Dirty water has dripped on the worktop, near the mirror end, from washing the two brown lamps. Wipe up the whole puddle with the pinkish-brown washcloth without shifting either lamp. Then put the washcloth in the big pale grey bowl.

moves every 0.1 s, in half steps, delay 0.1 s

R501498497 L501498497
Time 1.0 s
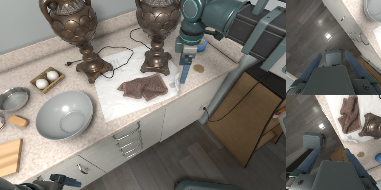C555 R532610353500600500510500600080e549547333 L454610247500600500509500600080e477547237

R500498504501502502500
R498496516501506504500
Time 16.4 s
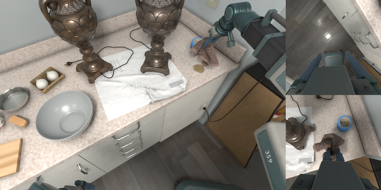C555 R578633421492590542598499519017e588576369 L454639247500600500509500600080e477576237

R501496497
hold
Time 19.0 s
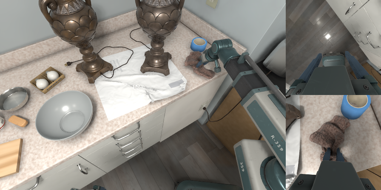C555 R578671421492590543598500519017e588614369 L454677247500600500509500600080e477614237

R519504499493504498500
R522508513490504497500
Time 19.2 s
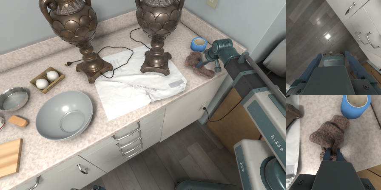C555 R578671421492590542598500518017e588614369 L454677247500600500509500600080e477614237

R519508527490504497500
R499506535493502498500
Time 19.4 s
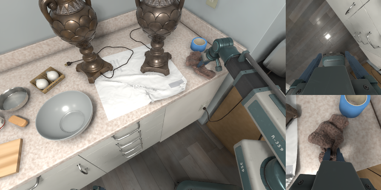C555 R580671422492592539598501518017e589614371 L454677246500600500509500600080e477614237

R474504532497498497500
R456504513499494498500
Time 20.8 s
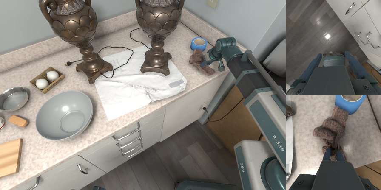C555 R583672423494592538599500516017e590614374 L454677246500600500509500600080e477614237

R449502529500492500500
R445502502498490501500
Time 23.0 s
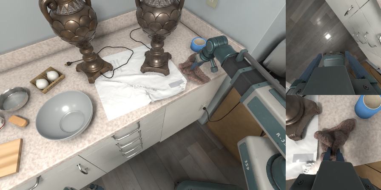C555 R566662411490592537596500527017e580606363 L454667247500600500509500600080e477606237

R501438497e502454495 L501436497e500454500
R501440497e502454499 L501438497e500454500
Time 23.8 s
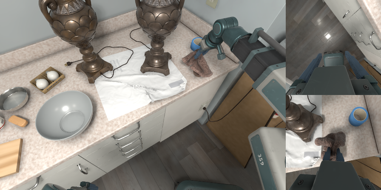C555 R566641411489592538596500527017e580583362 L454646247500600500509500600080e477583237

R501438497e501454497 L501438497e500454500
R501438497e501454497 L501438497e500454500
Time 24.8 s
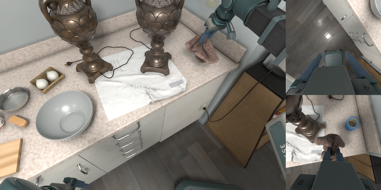C555 R566619411490593536596500527017e580561363 L454624247500600500509500600080e477561237

L501498497
hold
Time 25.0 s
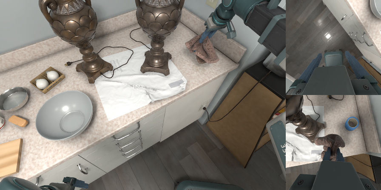C555 R566619411490593536596500527017e580561363 L454623247500600500509500600080e477561237

R503496497
hold
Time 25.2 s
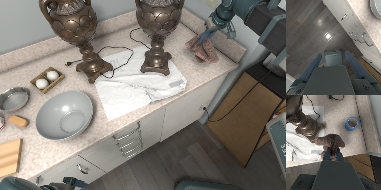C555 R566619411490593536596500527017e580561363 L454623247500600500509500600080e477561237

hold
hold
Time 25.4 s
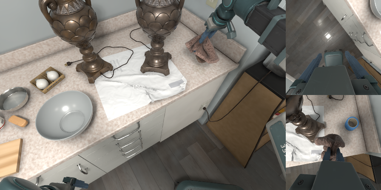C555 R566619411490593536596500527017e580561363 L454623247500600500509500600080e477561237

hold
hold
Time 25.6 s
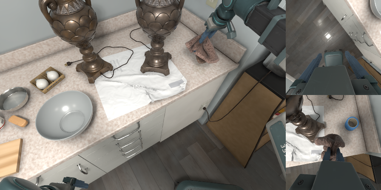C555 R566619411490593536596500527017e580561363 L454623247500600500509500600080e477561237

hold
hold
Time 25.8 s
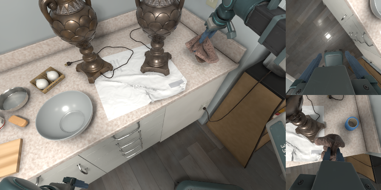C555 R566619411490593536596500527017e580561363 L454623247500600500509500600080e477561237

hold
hold
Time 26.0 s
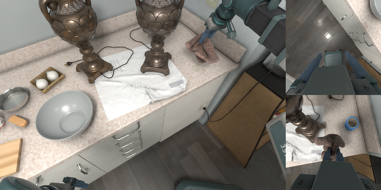C555 R566619411490593536596500527017e580561363 L454623247500600500509500600080e477561237

hold
hold
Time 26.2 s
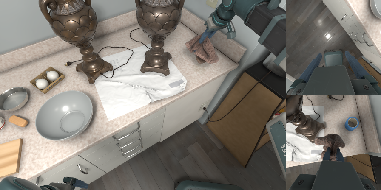C555 R566619411490593536596500527017e580561363 L454623247500600500509500600080e477561237

hold
hold
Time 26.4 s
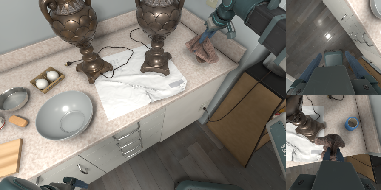C555 R566619411490593536596500527017e580561363 L454623247500600500509500600080e477561237

hold
R501488497e499492498 L501490497e500492500
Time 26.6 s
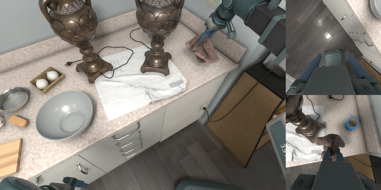C555 R566619411490593536596500527017e580561363 L454623247500600500509500600080e477561237

R501472497e499476498 L501474497e500476500
R501458497e499462498 L501458497e500462500
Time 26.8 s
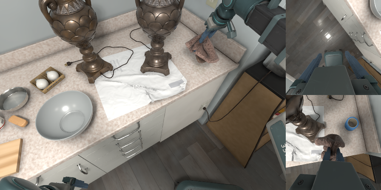C555 R566618411490593536596500527017e580560363 L454622247500600500509500600080e477560237

R501452497e500456500 L503454497e502456499
R501460497e499466498 L503462497e502466499
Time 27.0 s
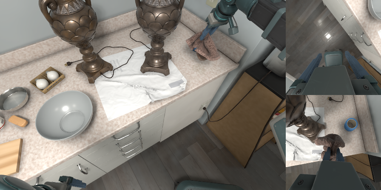C555 R566613411490593536596500527017e580556363 L454618247500600500509500600080e477556237

L501480497
hold
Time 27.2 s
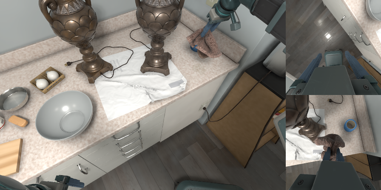C555 R566610411490593536596500527017e580552363 L454614247500600500509500600080e477552237

hold
R503496497
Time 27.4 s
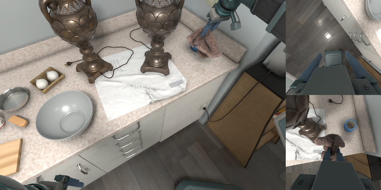C555 R566610411490593536596500527017e580552363 L454615247500600500509500600080e477552237

hold
hold
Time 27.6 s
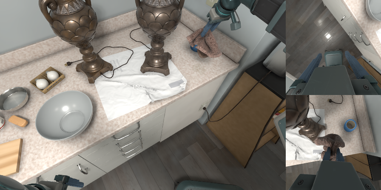C555 R566610411490593536596500527017e580552363 L454615247500600500509500600080e477552237

R501496497
hold
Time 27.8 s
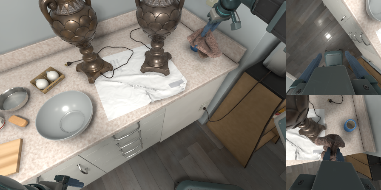C555 R566610411490593536596500527017e580552363 L454615247500600500509500600080e477552237

hold
R490496485500496500500
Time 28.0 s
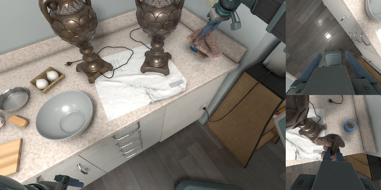C555 R566610411490593536596500527017e580552363 L454615247500600500509500600080e477552237

R477496468500494500500
R457496446502488499500
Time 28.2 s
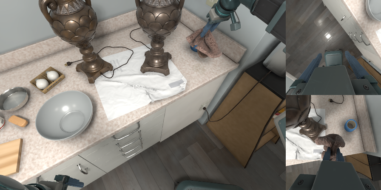C555 R564610408489593536596500529017e578552360 L454615247500600500509500600080e477552237

R443494432503484501500
R429494423501480502500
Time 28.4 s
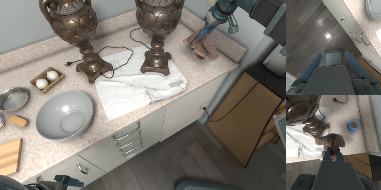C555 R558610402487592536594499534017e575552354 L454615247500600500509500600080e477552237

R422496421501478502500
R415496426501476502500
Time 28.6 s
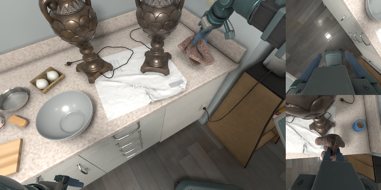C555 R550610393485592535591500541017e570552347 L454615247500600500509500600080e477552237

R411496432501476502500
R406496436501476502500
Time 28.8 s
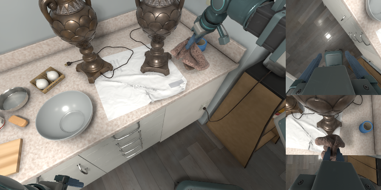C555 R543610388482592535589500547016e568552344 L454615247500600500509500600080e477552237

R403496439501476502500
R401496445501474502500
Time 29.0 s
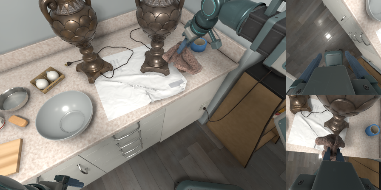C555 R530610380479592533583500555016e558552338 L454615247500600500509500600080e477552237

R400496449501474502500
R398496454501476502500
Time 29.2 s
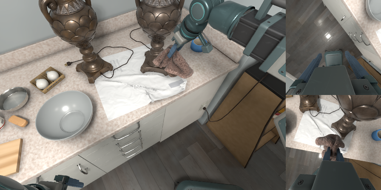C555 R519609375475592531578500563016e551552335 L454615247500600500509500600080e477552237

R397496457501478502500
R394496460501478502500
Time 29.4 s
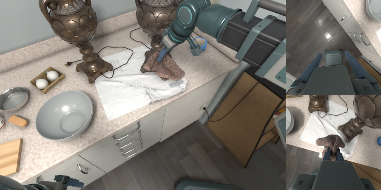C555 R508609370473592530573499568016e543552333 L454615247500600500509500600080e477552237

R395496462501478502500
R394496467501480502500
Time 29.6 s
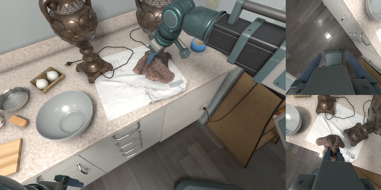C555 R499609368471591528569499572016e539552332 L454615247500600500509500600080e477552237

R392494467501482502500
R393494469501482502500
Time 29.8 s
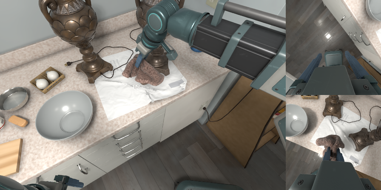C555 R485609363469591526563499578016e525552331 L454615247500600500509500600080e477552237

R393494469501482502500
R393494469499484503500
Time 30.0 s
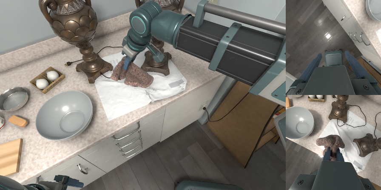C555 R474609360467591525558499581016e516552330 L454615247500600500509500600080e477552237

R393494469499484503500
R395494468501484502500
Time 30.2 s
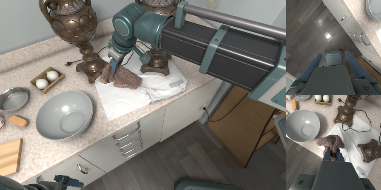C555 R462609357465591523554500584016e506552329 L454615247500600500509500600080e477552237

R393494469501486502500
R394494467501486502500
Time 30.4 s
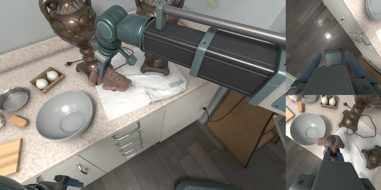C555 R451609354464591521550500587016e496552328 L454615247500600500509500600080e477552237

R394494467501486502500
R395494464501486502500
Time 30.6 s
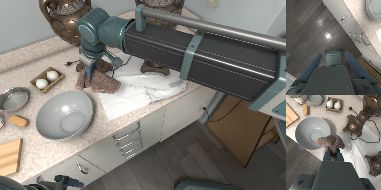C555 R442609351463591520547500589016e491552327 L454615247500600500509500600080e477552237

R397494461501488502500
R397494457501488502500
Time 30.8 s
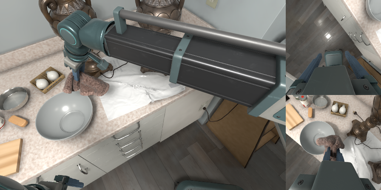C555 R428609347461590518542500591016e476552324 L454615247500600500509500600080e477552237

R398494454501488502500
R406494453501488502500
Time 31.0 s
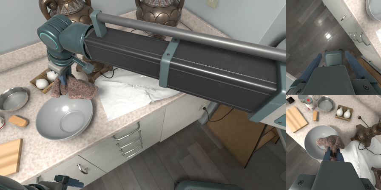C555 R420609343461590517539499592016e471552323 L454615247500600500509500600080e477552237

R417494453499488503500
R436494463499490503500
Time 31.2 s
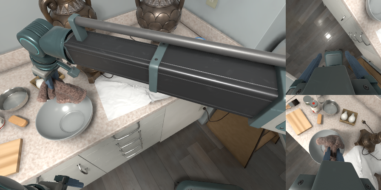C555 R410609339460590516536499593016e462552320 L454615247500600500509500600080e477552237

R457494472
R481494486501496502500
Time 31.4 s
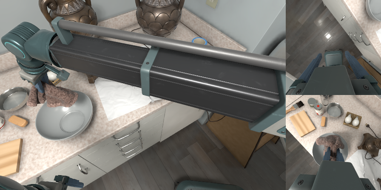C555 R403609335459590514533500594016e454552317 L454615247500600500509500600080e477552237

R495494493
hold
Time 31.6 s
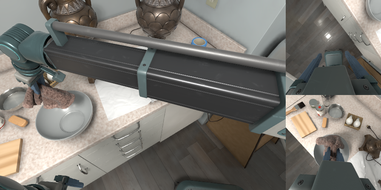C555 R402608334458590514532500595016e453552317 L454615247500600500509500600080e477552237

hold
hold
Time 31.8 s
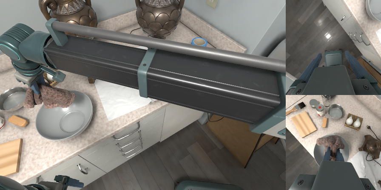C555 R402608334458590514532500595016e453552317 L454615247500600500509500600080e477552237

hold
hold
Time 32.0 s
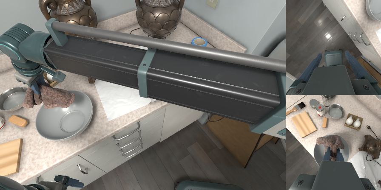C555 R402608334458590514532500595016e453552317 L454615247500600500509500600080e477552237

hold
hold
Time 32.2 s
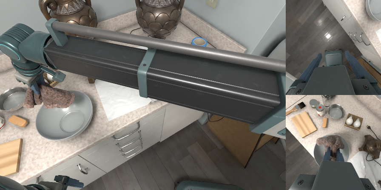C555 R402608334458590514532500595016e453552317 L454615247500600500509500600080e477552237

hold
hold
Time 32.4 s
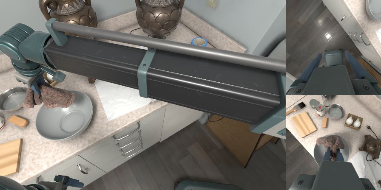C555 R402608334458590514532500595016e453552317 L454615247500600500509500600080e477552237

hold
hold
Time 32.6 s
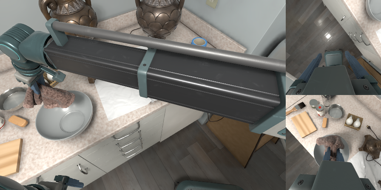C555 R402608334458590514532500595016e453552317 L454615247500600500509500600080e477552237

hold
hold
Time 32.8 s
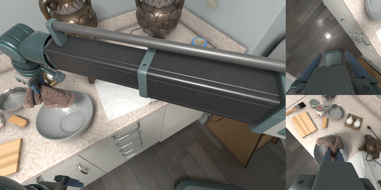C555 R402608334458590514532500595016e453552317 L454615247500600500509500600080e477552237

hold
hold
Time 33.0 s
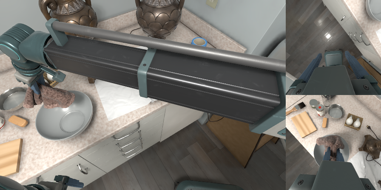C555 R402608334458590514532500595016e453552317 L454615247500600500509500600080e477552237

hold
hold
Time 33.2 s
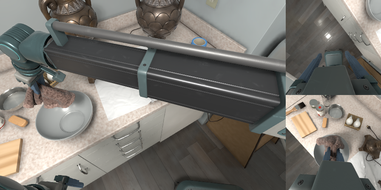C555 R402608334458590514532500595016e453552317 L454615247500600500509500600080e477552237

hold
hold
